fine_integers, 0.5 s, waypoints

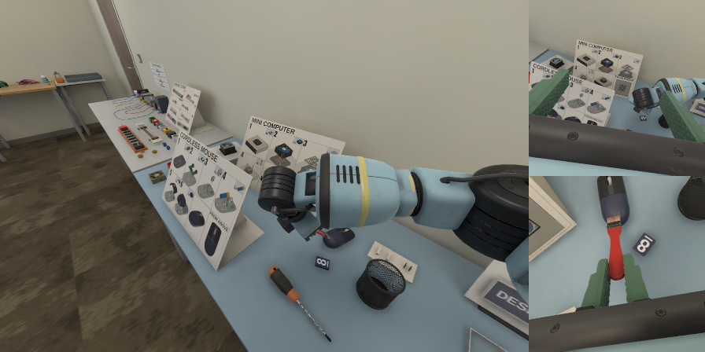R 523 -64 136, 30 -40 -86, -82 -58 -2, 17. L 317 228 582, 87 -39 -32, -42 -90 -6, 110. Base. Camera 190 12 549, 79 10 -60, 13 -99 0
52300,-6371,13568,25105,-13081,6929,1744,31684,22833,58240,23282,-5667,16909,11000,0,0,0

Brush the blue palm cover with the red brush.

50290,-11003,13843,25079,-13076,6900,39,31699,22783,58225,23291,-5668,16904,11000,-3,3,0
